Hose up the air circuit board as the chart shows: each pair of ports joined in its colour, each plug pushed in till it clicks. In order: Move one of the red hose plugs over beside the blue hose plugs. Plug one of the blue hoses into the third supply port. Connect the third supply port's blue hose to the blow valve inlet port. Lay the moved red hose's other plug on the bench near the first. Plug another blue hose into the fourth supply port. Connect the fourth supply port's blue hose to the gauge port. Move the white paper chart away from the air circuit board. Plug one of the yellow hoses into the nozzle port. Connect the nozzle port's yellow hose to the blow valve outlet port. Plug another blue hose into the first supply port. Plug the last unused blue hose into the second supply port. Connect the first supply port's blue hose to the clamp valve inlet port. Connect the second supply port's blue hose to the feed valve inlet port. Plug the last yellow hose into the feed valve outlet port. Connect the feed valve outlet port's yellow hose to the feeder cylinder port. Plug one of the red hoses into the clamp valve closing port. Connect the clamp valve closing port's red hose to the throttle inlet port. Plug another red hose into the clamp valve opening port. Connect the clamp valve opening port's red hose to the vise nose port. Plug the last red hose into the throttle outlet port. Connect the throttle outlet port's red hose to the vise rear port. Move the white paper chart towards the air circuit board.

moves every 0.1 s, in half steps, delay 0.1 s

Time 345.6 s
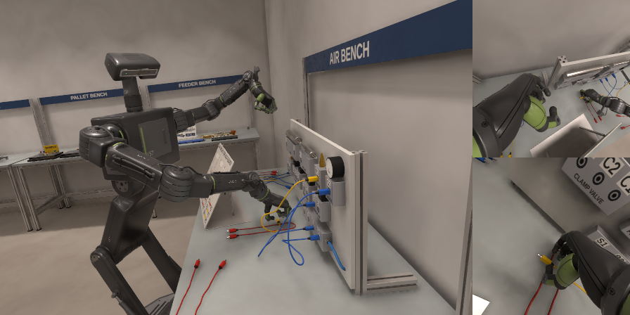C515 R528635505501600508597497523016t517525607i517569608m506543574r490540566l479539560e448566447 L530535588472571436406466504014t517474606i517433607m506456575r491460566l479461560e460532645

R496518511
R497512497
R499506486
R498502481
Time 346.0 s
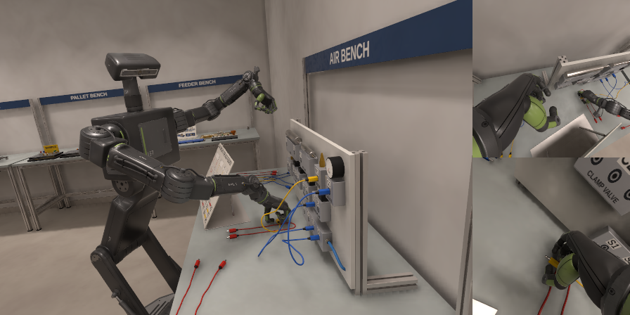C515 R528638506502600508597496524016t517525607i517569608m506543574r490540566l479539560e448568448 L530535588472571436406466504014t517474606i517433607m506456575r491460566l479461560e460532645

R497504484
R498508491
hold
R497502497
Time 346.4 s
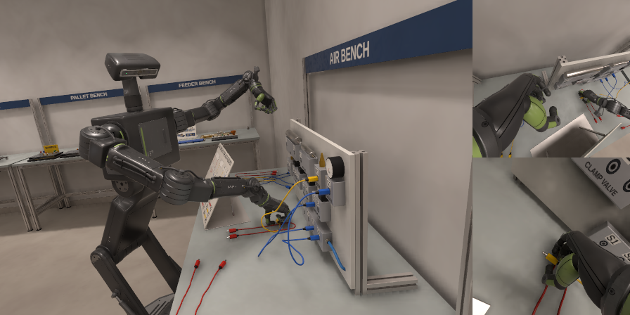C515 R528639504502600508597496524016t517525606i517569608m506543574r490540566l479539560e447569447 L530535588472571436406466504014t517474606i517433607m506456575r491460566l479461560e460532645

hold
hold
Rt500505501i500495500
R497504497
Ri501495500
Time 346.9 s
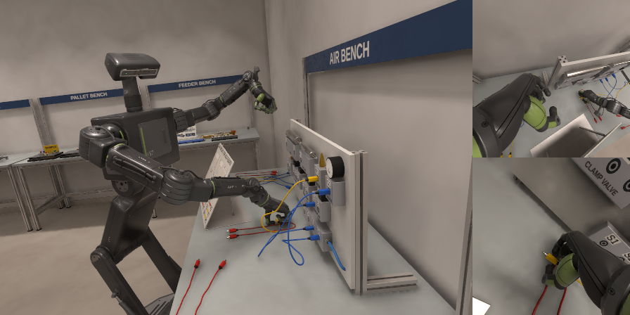C515 R528639504502600508597496524014t517527606i517567608m506543574r490540566l479539560e447569447 L530535588472571436406466504014t517474606i517433607m506456575r491460566l479461560e460532645

Ri501495500
R499504498i501495500
Rt500502500i500495500
R499498498t500503500i500495500
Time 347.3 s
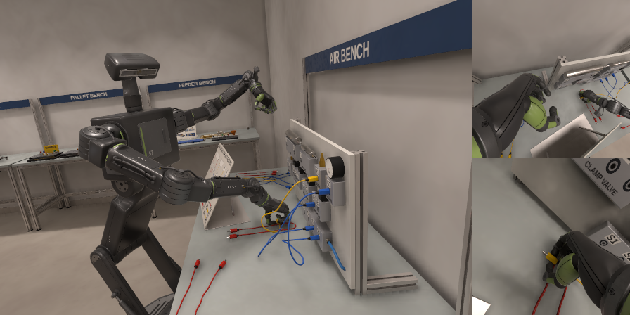C515 R528639504502600508597496524007t517530606i518561608m506543574r490540566l479539560e447569447 L530535588472571436406466504014t517474606i517433607m506456575r491460566l479461560e460532645

R499492498t500504500i500495500
R499482498t501503499i501496498
R497472500t502512494i503488492m500500497r500500497l500500498
R494468499t503519489i504482486l501500497
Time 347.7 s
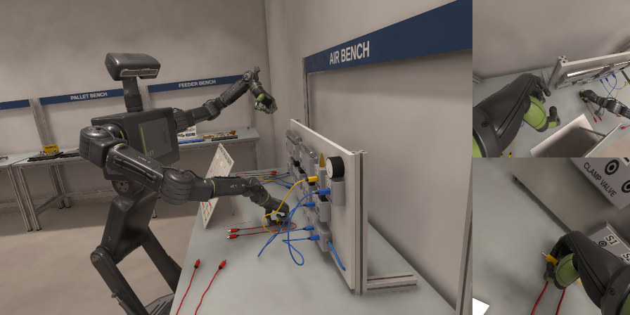C515 R528637504502600508597496524004t517532607i518558609m506543574r490540566l479539560e447568446 L530535588471571436406466504014t517474606i517433607m506456575r491460566l479461560e460532645

R496470498t503521488i504481486m500500497r500500497
R499480498t504522487i502481488m500500497r500500497l501501497e506484498
Ri503482490m500500497r500500497
Rt504521487m500500497r500500497l500500498
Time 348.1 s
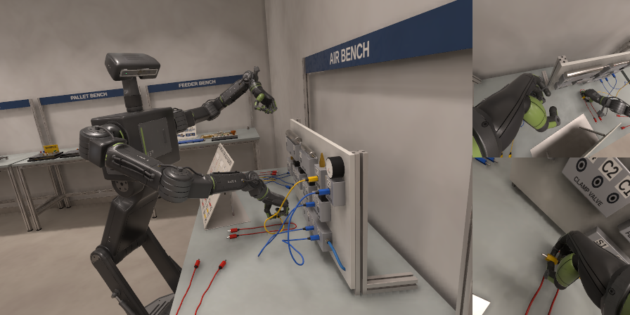C515 R528633504502600508597496524001t517534606i519555606m506543570r490540562l479540556e448565445 L530535588472571436406466504014t517474606i517433607m506456575r491460566l479461560e460532645

Rm500500497r500500497l500500498
hold
R496496498i504481488m500500497r500501497l500501498
hold
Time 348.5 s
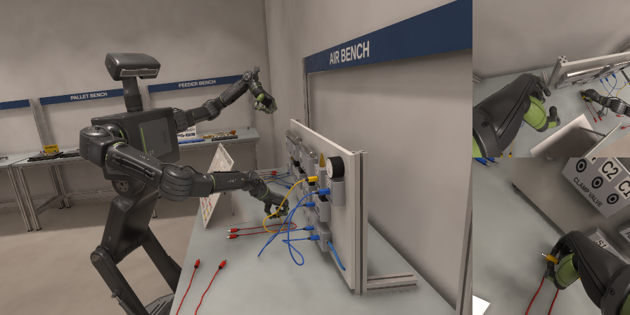C515 R528633504502600508597496524000t517534607i519556607m506543567r490540559l479540554e448565445 L530535588472571436406466504014t517474606i517433607m506456575r491460566l479461560e460532645

Rt504521485m500500497l500501498
hold
Rm500501498r499501499
hold
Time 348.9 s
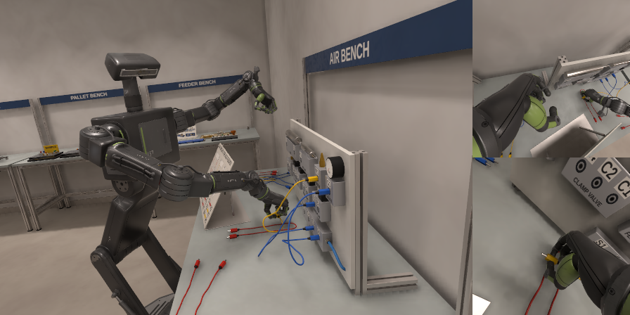C515 R528633504502600508597496524001t517534607i519556607m506544563r490541557l478541552e448565444 L530535588472571436406466504014t517474606i517433607m506456575r491460566l479461560e460532645

hold
R496484498500506503500t503517489i503485492m500501499r500502499l500501499
R496464495502514509500t502514491i502488494
R493440488503526516500t502512492i502490495
R485424476502538524500t502510493i502491496
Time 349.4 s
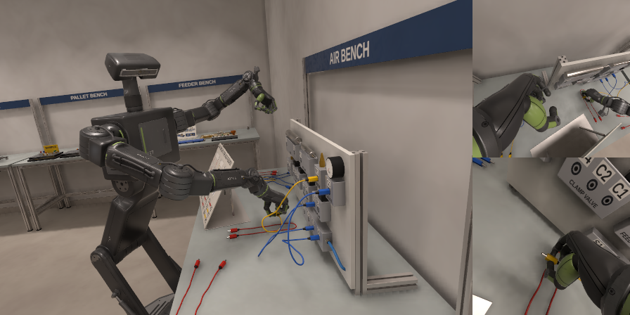C515 R528628503498600508599500517002t517534607i519556607m506545562r490543556l478542551e449562443 L530535588472571436406466504014t517474606i517433607m506456575r491460566l479461560e460532645

R477418465503546529500t502509493i500491496
R468418457506548529500t502508495i499492497e505452478
R458420449509548526500t502507495e499452467
R452420441510546525500t501507496i501492497
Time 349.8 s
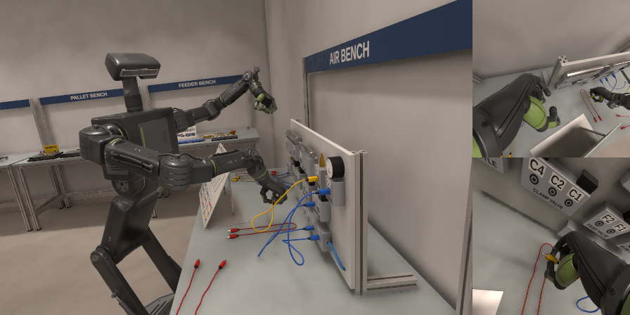C515 R522611496483597515597519484002t518534606i518557608m506545562r490543556l478542551e449552438 L530535588472571436406466504014t517474606i517433607m506456575r491460566l479461560e460532645

R446424436512546524500t501506496
R443430430513546523500i502493496
R442434426514546520500
R443440423514546517500
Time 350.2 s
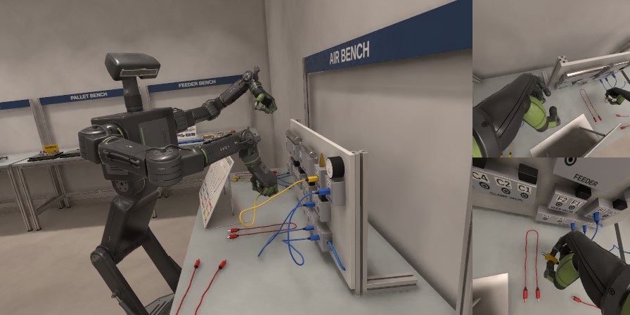C515 R511595482476592532582537456002t518534606i519557608m506545562r490543556l478542551e443546425 L530535588472571436406466504014t517474606i517433607m506456575r491460566l479461560e460532645

R447446419517546515500e451478439
R454452414520548512500i500493497
R464464414520550509500
R477478418522552508500
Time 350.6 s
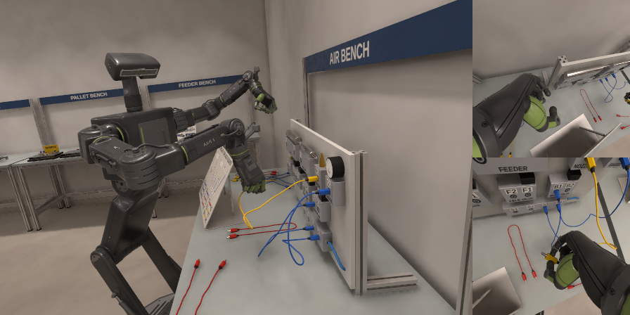C515 R501584466483584551559550436002t518534606i519557608m506545562r490543556l478542551e430544412 L530535588472571436406466504014t517474606i517433607m506456575r491460566l479461560e459532645

R498492427523550507500
R517504435525550503500
R538518446526548500500
R557528453526548497500
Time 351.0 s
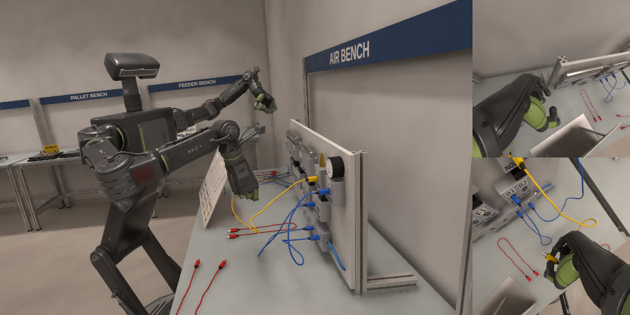C515 R503583452503573568531564430002t518534606i518557608m506545562r490543556l478542551e424547408 L530535588472571436406466504014t517474606i517433607m506456575r491460566l479461560e459532645

R573538466527546496500
R584542476526542494500
R591542485525538493500e543524540
R592542493524534491500t500506497i502491495e549520548
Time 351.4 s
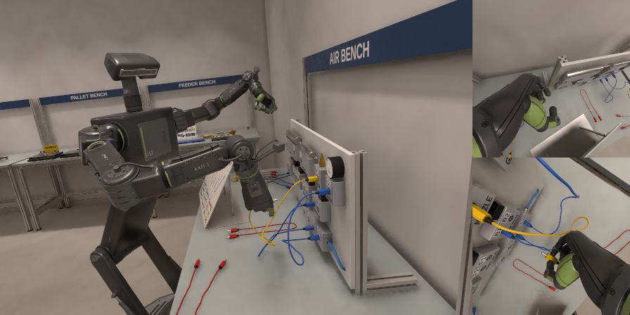C515 R521591445528558577511577437002t518534606i518557608m506545562r490543556l478542551e430553414 L530535588472571436406466504014t517474606i517433607m506456575r491460566l479461560e459532645

R583536497521528491500
R569528503517524492500
R551518502511518494500
R535508502506512495500
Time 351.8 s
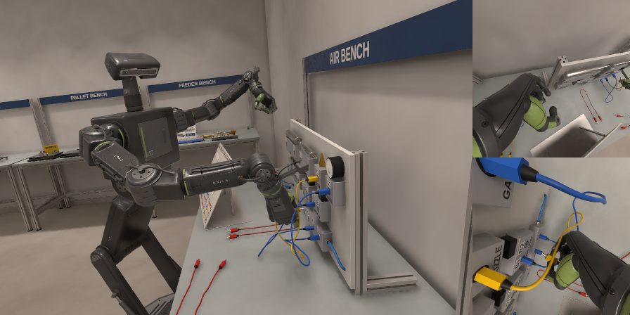C515 R538598445546545577504585448002t517534606i519557608m506545562r490543556l478542551e439557424 L530535588472571436406466504014t517474606i517433607m506456575r491460566l479461560e459531645

R520502502503506495500
R508498501502504496500
hold
R497498500
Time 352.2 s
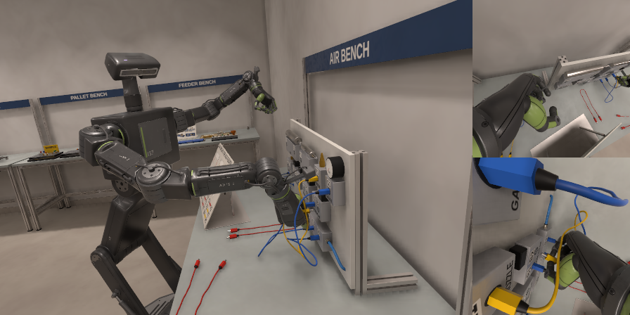C515 R543599445550541576504587450002t517534606i519557608m506545562r490543556l478542551e440557426 L530535588472571436406466504014t517474606i517433607m506456575r491460566l479461560e459531645

hold
hold
R499498498
R502498499
R507498499
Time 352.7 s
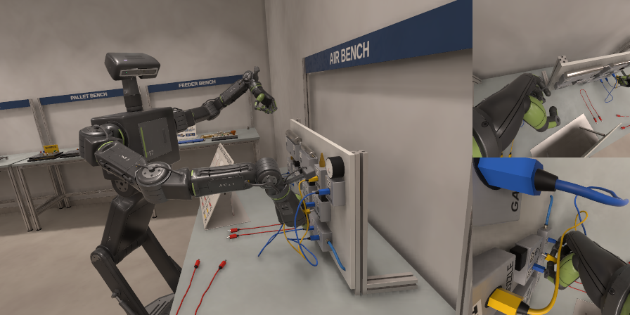C515 R543599445550541576504587450002t517534606i519557608m506545562r490543556l478542551e441557426 L530535588472571436406466504014t517474606i517433607m506456575r491460566l479461560e459531645

R507498499
R506496501
R504496499
R504498499
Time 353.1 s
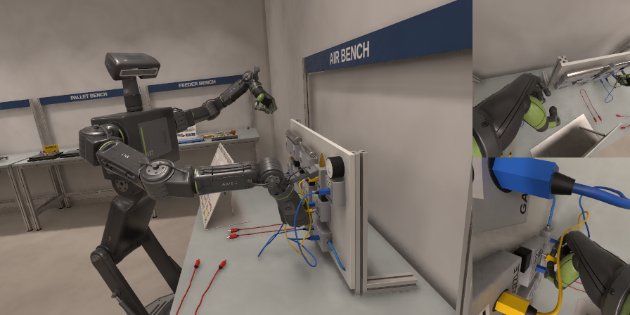C515 R545599445550541576504587450002t517534606i519557608m506545562r490543556l478542551e443556429 L530535588472571436406466504014t517474606i517433607m506456575r491460566l479461560e459531645

R504498499
R504498499
R502496499
R499494498500500500500
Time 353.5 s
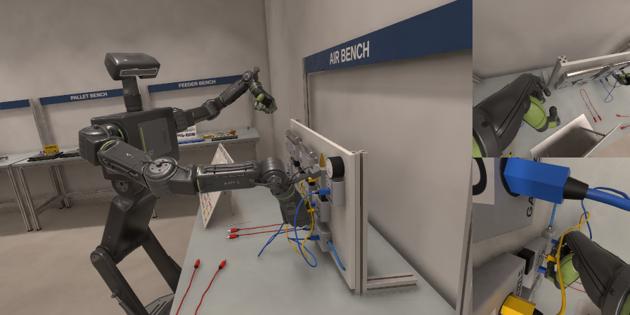C515 R546599445550542576504587450002t516534606i519557608m506545562r490543556l478542551e444555431 L530535588472571436406466504014t517474606i517433607m506456575r491460566l479461560e459531645

R499494496
R498494494
R499492493
R500490490
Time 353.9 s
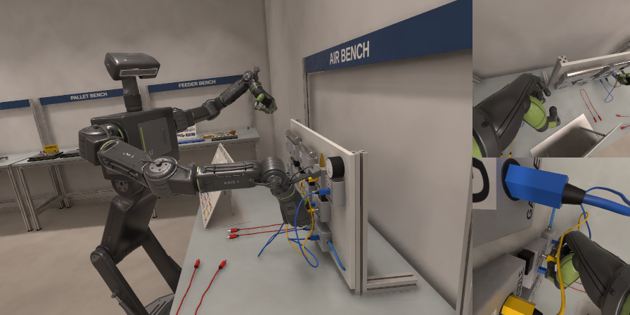C515 R546599444550542576503587450002t516534606i519557608m506545562r490543556l478542551e444555430 L530535588472571436406466504014t517474606i517433607m506456575r491460566l479461560e459531645

R500488490
R500488490
hold
R500492497
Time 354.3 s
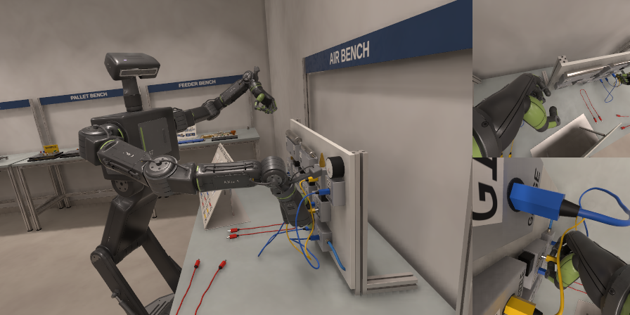C515 R546598442550542576503587450002t516534606i519557608m506545562r490543556l478542551e445554430 L530535588472571436406466504014t517474606i517433607m506456575r491460566l479461560e459531645

hold
hold
R500492497t503512494i502487493m500499502r500500501l501499501
R500490497t504519488i504480487
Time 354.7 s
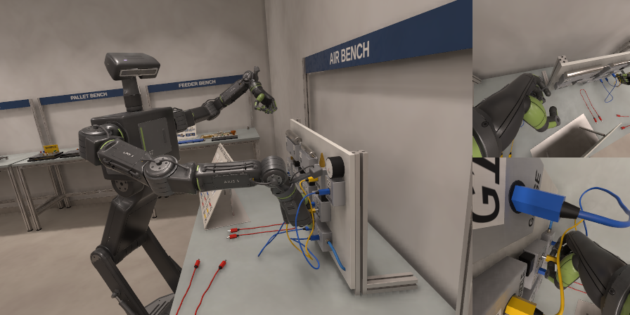C515 R546598442550542576503587450002t516534606i519557608m506545562r490543556l478542551e445554431 L530535588472571436406466504014t517474606i517433607m506456575r491460566l479461560e459531645

R504488499t504522486i504478485m500500501
R509488498
R512488498i505478484r500500499
R513488500t505522486m500500499l500501499
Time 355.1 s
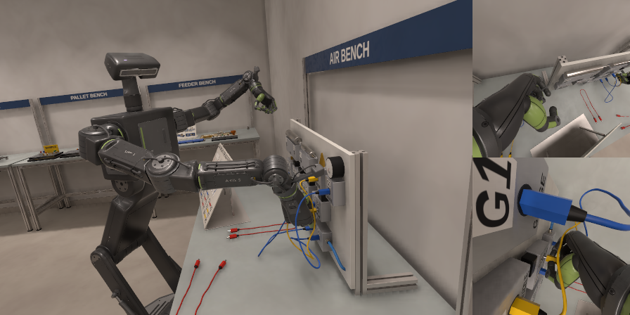C515 R547598442550542576503587450001t515535606i519556608m506545563r490543557l478541552e447552433 L530535588472571436406466504014t517474606i517433607m506456575r491460566l479461560e459531645

R516488500
R516488500
R516488500
hold
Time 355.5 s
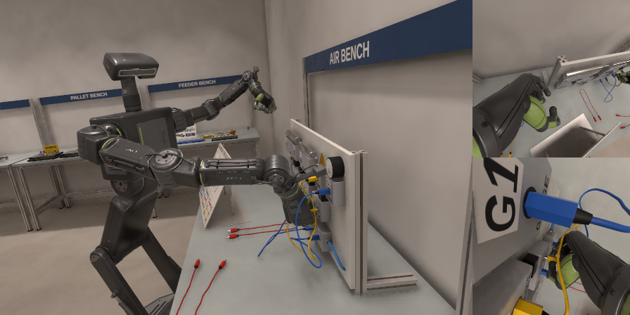C515 R548598442550542576502587450000t513536605i518557608m506545563r490543556l478542551e449551436 L529535588472571436406466504014t517474606i517433607m506456575r491460566l479461560e460531645

hold
hold
R507486502
R503484503
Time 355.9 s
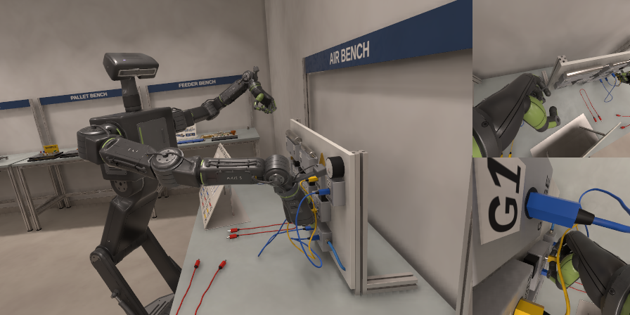C515 R548598442550542575502587450000t513536605i518557608m506545563r490543556l478542551e449551436 L530535588472571436406466504014t517474606i517433607m506456575r491460566l479461560e460531645

R504484505
R508484507
R512484506
R515484506
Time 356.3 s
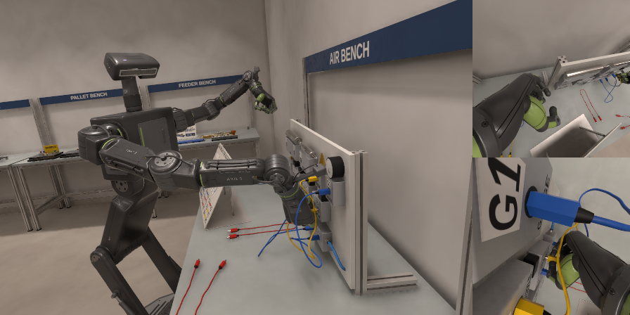C515 R548598442550542576502587450000t513536605i518557608m506545563r490543556l478542551e448551435 L530535587472571436406466504014t517474606i517433607m506456575r491460566l479461560e460531645

R515484506
R517484505
R517484505
hold
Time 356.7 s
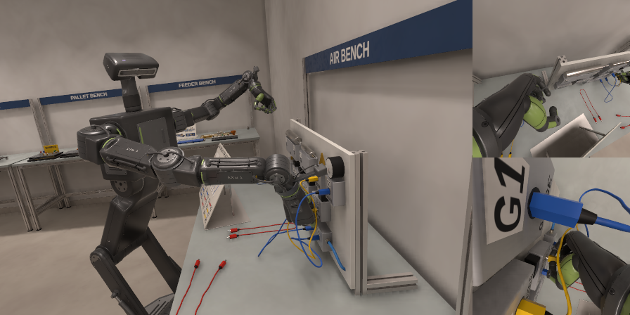C515 R549597442550542576502587450000t513536605i518557608m506545563r490543556l478542551e450550438 L529534588472571436406466504014t517474606i517433607m506456575r491460566l479461560e460531645

R515484506
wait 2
R515482506
R515480509
R518478509
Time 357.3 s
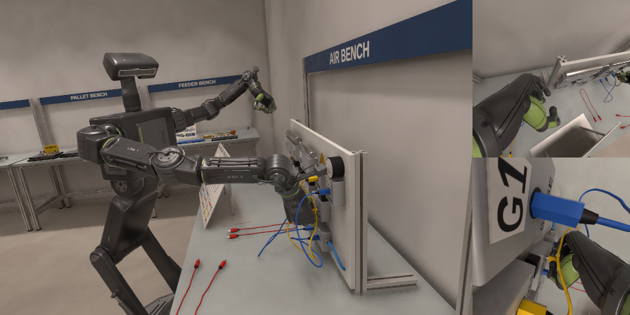C515 R549597442550542575502587450000t513536604i518557608m506545563r490543556l478542551e450550438 L529535588472571436406466504014t517474606i517433607m506456575r491460566l479461560e460531645

R520478509
R520476509e532456559
R517478512e535452569
Re522464552
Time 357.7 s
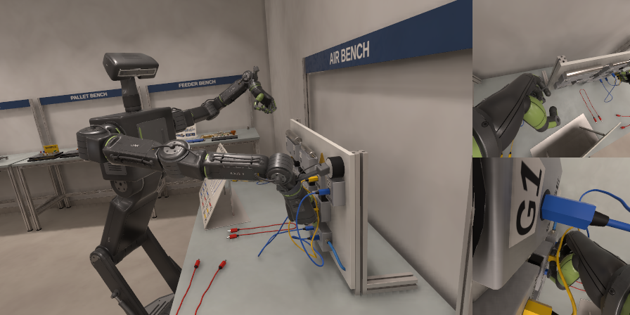C515 R550597442550542575501587450000t513537604i518558609m506545563r490543556l478542551e455544447 L529534588472571436406466504014t517474606i517433607m506456575r491460566l479461560e460531645

hold
hold
hold
R516478507t507518490i505478485m500500501r500500501l500499501e479520455
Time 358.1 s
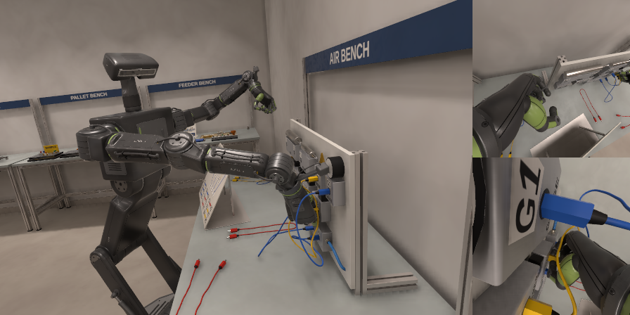C515 R550597443550543575501587450000t513537604i518558609m506545563r490543556l478542551e456542450 L529534588472571436406466504014t517474606i517433607m506456575r491460566l479461560e460531645

R508478507t506508497i503489492m500499505r500498503l501498503e456544414
R495480509t505497502i500502498m500498508r500499505l501498506e449548412
R486482509t504491504i499506499m500500506r500498505l501498507e462530443
R478484508t502490504i497505499m500500505r500499504e468520457
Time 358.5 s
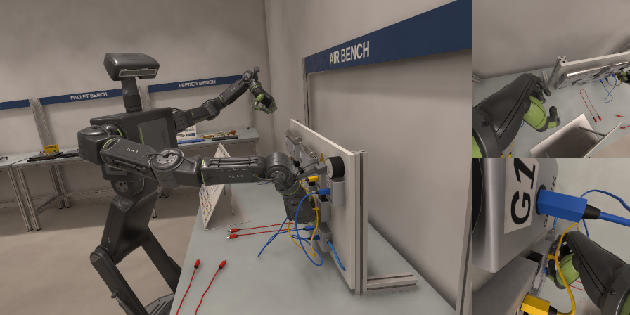C515 R549596443551542575502587450004t518535606i519564609m506543569r490541561l479540556e448552434 L531535587472571436406466504014t517474606i517433607m506456575r491460566l479461560e460531645

R462490507t500491502i498503498m500500504r500500503l500499504e461520452
R451494503t500495499m500499505r500500504l500500502e458522451
R455496498m500500504r500500505
R466498496t500502498i500500499r500499503
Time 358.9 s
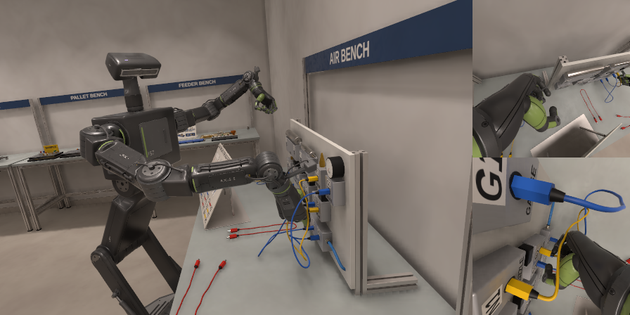C515 R541595444550542576504586450014t518526607i517567607m506543574r490541566l479539560e439556423 L530535588472571436406466504014t517474606i517433607m506456575r491460566l479461560e459532645

Rt500508497i501495498m500501499r500500499l500500499
R494500499t501513495i502490496m500500497r500500497l501500497
R497498500t500501500i500499500m500500499r500500499l501500500
Rt500504499i500495499m500500498r500500499l500500499
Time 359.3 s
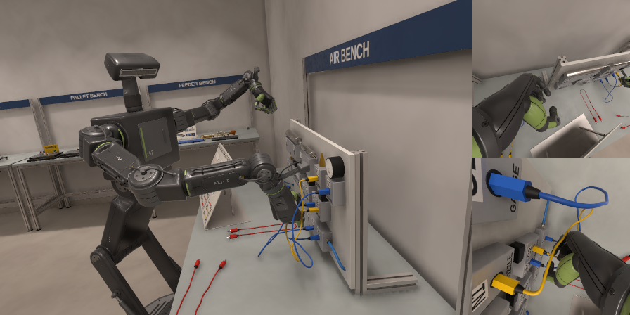C515 R539595444550542576503587450002t518535603i519561605m507543573r490540564l479539558e437557422 L530535588472571436406466504014t517474606i517433607m506456575r491460566l479461560e459532645

Rt499494503i499505503m500500502r500500502l500500502
Ri499504503l500500501
Ri499505503
hold
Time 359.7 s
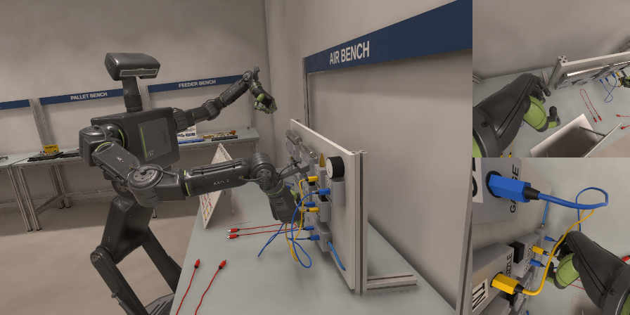C515 R539595444550542576504587450010t517530606i517566608m507543574r490540566l479539560e437557422 L530535588472571436406466504014t517474606i517433607m506456575r491460566l479461560e459532645

Rt500499500i500500499 E502500
Ri500499499 E516500
E544500
Ri500499500 E578500
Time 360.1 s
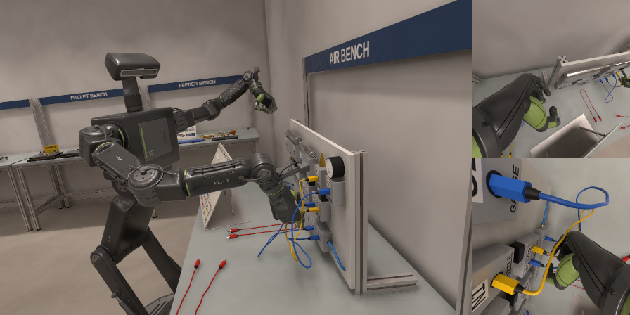C515 R539595444550542576504587450011t517529606i517566608m507543574r490540566l479539560e437557422 L530535588472571436406466504014t517474606i517433607m506456575r491460566l479461560e459532645

E606500
E620500
E614500
E590500
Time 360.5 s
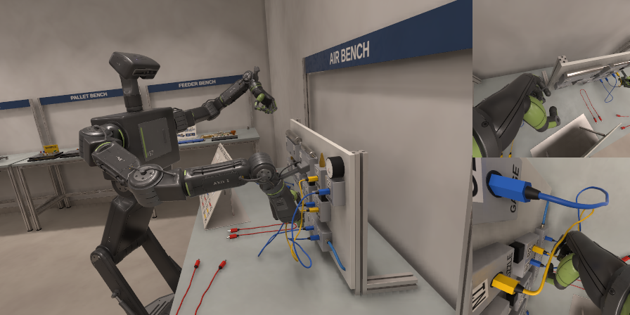C515 R539595444550542576504587450010t517529606i517565608m507543574r490540566l479539560e437557422 L530535588472571436406466504014t517474606i517433607m506456575r491460566l479461560e459532645

E555500
hold
hold
hold
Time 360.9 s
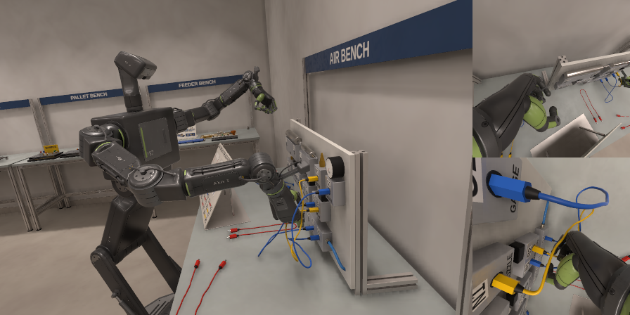C515 R539595444550542576504587450010t517529606i517565608m507543574r490540566l479539560e437557422 L530535588472571436406466504014t517474606i517433607m506456575r491460566l479461560e459532645

hold
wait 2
R476494497t500497500i500502500
R452488496498502500500
R426476491496502500500
